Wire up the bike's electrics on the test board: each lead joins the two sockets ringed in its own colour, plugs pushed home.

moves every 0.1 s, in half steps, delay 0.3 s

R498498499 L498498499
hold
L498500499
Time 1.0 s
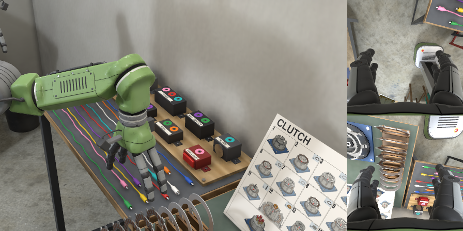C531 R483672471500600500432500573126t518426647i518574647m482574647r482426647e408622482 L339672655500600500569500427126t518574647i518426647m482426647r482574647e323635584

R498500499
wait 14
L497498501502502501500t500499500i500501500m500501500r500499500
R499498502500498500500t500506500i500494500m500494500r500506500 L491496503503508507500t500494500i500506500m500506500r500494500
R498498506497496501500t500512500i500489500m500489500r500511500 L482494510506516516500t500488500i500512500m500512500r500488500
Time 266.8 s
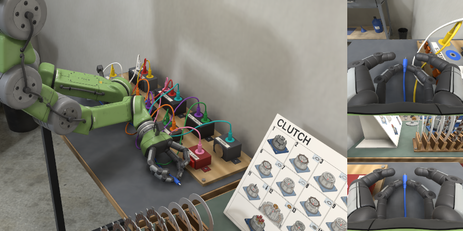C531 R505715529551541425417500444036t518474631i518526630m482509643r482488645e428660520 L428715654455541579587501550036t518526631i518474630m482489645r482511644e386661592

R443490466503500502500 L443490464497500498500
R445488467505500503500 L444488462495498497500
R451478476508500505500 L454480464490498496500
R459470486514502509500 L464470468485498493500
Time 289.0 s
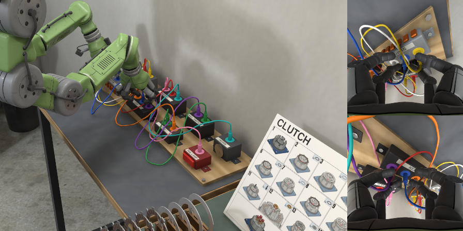C531 R474705620513591539405500532036t518474631i518526630m482517646r482483646e429652528 L445705668541591497508500600036t518526631i518474630m482484647r482516647e375655606

R499488497t500492509i500517515m500526499r500474499 L499488497t500507509i500486515m500472500r500528500
R499476497t500481515i500519515m500532500r500468500 L498476496t500522515i500478516m500466500r500534500
R498462496t500476513i500523512m500537499r500467500 L496460495t500525514i500474513m500465500r500535500
R496446495t500473508i500520504m500535497r500474500 L498444496t500532508i500478504m500474499r500526499
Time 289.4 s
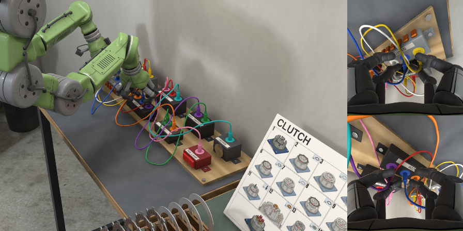C531 R474705621513591538405500532037t518474631i518527631m482517647r482483646e429651529 L445705668540591497508500600037t518526631i518473631m482484647r482517647e375655606

R496440495t500476502i500516502m500530496 L495440497t500517502m500483499
R496438495t500481500m500522496 L493436496t500508500
R495440492t500489499i500504500m500512497 L493440496m500495499
R496438491t500495499m500504499 L495440497t500499500m500499500e507486511
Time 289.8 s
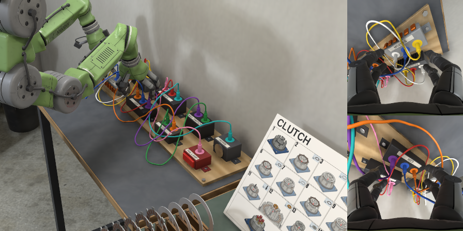C531 R474695620513591539405500532093t519445647i518554646m482559646r482445647e429650528 L444695668541591497508499600097t518558647i518444647m482445647r482556647e375653606

R495440492t500500499m500499500 L492442497
R498442492t500503499m500496501r500499500 L491442499m500501500
R496446488t500506500m500489503 L489444498
R495448482t500506501m500488503 L484446499
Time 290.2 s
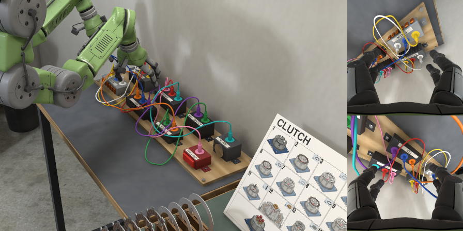C531 R473682619513591539405500532113t519432646i518560647m482574643r482440647e429646529 L443682667541591498508499600105t518561647i518440646m482439647r482560647e376649607

R492452476 L477450499
R491458473 L474456500
R492468479t500501500 L478468500
R495480485 L486480500
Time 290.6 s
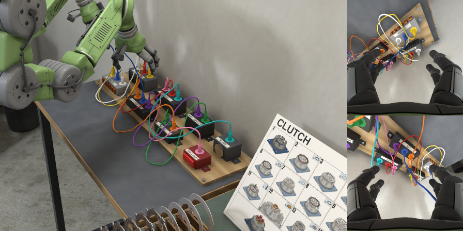C531 R472671616513591539405500532107t519438646i518561647m482564646r482440647e429642529 L440671668541591498508499600104t518560647i518440646m482440647r482560647e376644609

R496490491 L493490500
hold
hold
hold
